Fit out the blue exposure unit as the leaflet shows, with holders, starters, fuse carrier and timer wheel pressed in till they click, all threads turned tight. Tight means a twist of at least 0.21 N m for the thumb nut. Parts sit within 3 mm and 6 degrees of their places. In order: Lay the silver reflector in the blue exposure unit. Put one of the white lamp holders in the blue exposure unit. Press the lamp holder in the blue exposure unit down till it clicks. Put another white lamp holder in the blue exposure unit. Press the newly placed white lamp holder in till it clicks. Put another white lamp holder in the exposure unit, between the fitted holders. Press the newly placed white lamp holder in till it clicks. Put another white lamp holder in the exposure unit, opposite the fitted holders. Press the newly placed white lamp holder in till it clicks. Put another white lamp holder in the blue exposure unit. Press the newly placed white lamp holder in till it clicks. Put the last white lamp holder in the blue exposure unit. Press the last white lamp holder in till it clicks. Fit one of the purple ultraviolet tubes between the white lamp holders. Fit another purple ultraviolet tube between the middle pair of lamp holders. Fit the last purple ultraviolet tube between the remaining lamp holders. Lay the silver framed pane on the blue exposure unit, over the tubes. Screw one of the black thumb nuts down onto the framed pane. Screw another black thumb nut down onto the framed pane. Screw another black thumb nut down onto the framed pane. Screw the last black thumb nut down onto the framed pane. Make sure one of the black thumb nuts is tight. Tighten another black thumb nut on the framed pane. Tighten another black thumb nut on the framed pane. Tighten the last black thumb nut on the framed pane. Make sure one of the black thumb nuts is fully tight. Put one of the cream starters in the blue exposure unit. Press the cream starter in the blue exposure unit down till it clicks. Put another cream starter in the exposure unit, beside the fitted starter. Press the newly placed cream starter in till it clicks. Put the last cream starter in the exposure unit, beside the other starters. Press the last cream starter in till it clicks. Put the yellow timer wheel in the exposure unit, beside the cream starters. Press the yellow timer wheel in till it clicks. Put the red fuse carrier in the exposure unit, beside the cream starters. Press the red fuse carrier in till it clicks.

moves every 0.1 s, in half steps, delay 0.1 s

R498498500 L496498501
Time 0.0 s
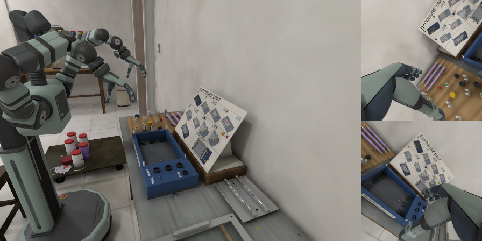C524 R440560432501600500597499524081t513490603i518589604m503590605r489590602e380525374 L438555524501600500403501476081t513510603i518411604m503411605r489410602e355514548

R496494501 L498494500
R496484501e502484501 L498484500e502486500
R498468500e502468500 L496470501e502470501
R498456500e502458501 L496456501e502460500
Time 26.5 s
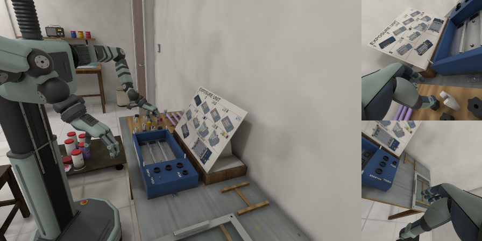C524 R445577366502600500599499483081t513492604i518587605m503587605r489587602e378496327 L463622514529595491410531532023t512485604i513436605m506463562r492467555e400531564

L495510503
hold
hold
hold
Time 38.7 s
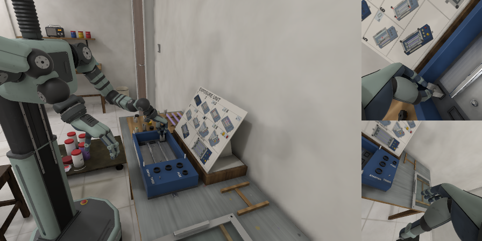C524 R445577366501600500599499484081t513492604i518587605m503587605r489587602e378496327 L478627485499600502407500464000t513470604i514453604m506463562r492466555e398589524

L498504500t501491497i501507497m500500497r500500498
L498508500t500502501i500498501m500500501r500500501
L498512500t500506502i499493502
L500514500i499494502m500500502e497508486
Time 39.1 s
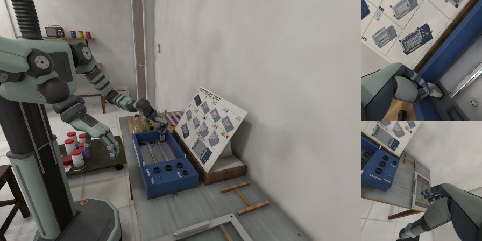C524 R445577366501600500599499484081t513492604i518587605m503587605r489587602e378496327 L478628484499600502407500464000t513465603i514456603m505463560r492466553e398589524

L498516500t499507502i498493502m500500501
L496518501t499508502i498492503
Lt499509502i498491503
Lt499511503i498489504
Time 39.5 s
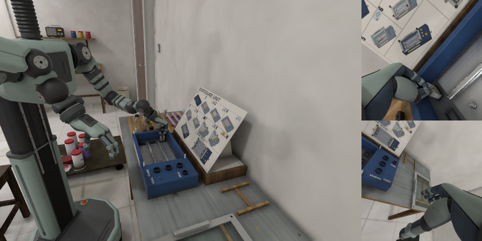C524 R444577365502600501599498483081t513492604i518587605m503587605r489587602e378496327 L478629484500600501407501464000t513466603i514456603m505463562r492466555e397590523

Lt499512503i498487503
Lt499512503i498486504
Lt498513503i497484503
Lt498516503i497482504
L497510503t498521503i496476503
L499502502t499527502i497470502
L500488500t499534501i497463501
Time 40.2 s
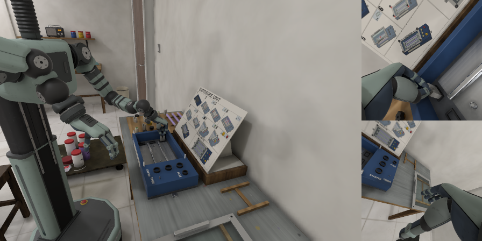C524 R444577366502600501599499484081t513492604i518587605m503587605r489587602e378496327 L478629484500600501407500464000t513466603i514456603m505463563r492466555e398590523

L498474500t499536499i498462498
L499456504t500510499i500482498
L497444507t500493500i500486498
L483440508t501486501i500504500
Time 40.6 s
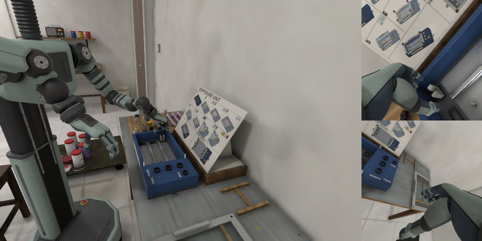C524 R444577366502600501599499483081t513492604i518587605m503587605r489587602e378496327 L478623484499600502407500464044t512500604i512424605m505463563r492466556e399589524

L468436512i501513501e508482527
L452438515i500514502e509472541
L446448515i501509501e509466547
L463468511e507476529
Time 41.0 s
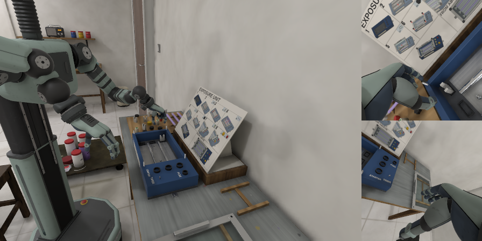C524 R445577366501600500599499484081t513492604i518587605m503587605r489587602e377496327 L472610486499600501407500464027t513487605i512432605m505463563r492466556e401584531

L487490505e504494507
Le501502496
hold
hold
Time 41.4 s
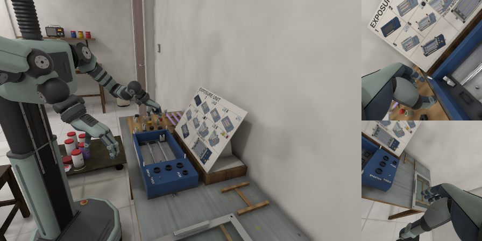C524 R445577366501600500599499483081t513492604i518587605m503587605r489587602e378496327 L468606487499600501407500464024t513486605i513435606m505463563r492466556e401581535

L498498499500502500500
L503494495501504498500
L510490489503506493500
L514486482504510491500
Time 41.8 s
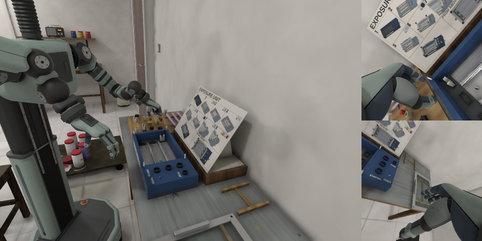C524 R445577366502600500599499484081t513492604i518587605m503587605r489587602e378496327 L468605487500600502406500466024t513486605i513435606m505463563r492466556e402581535

L519480477505514487500e524486498
L522476470505516485500e529482501
L523472466506520482500
L524468460507524478500
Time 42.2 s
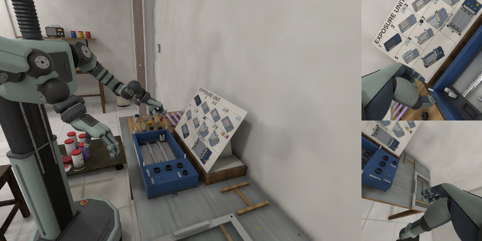C524 R445577366501600500599499483081t513492604i518587605m503587605r489587602e378496327 L473601482509599505404510475024t513486605i513435606m505463563r492466556e407578535

L525466455509526475500
L524466453511528475500
L521466450511532475500
L519468448513534476500
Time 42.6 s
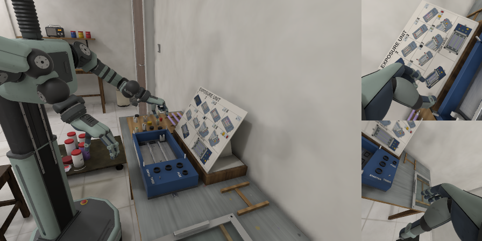C524 R445577366501600500599499484081t513492604i518587605m503587605r489587602e378496327 L480594472528596509404529496024t513486605i513435606m505463563r492466556e415571536

L513472450513536476500
L508478455513538478500
L504486462514538482500e527450508
L500496471517536486500e525440513
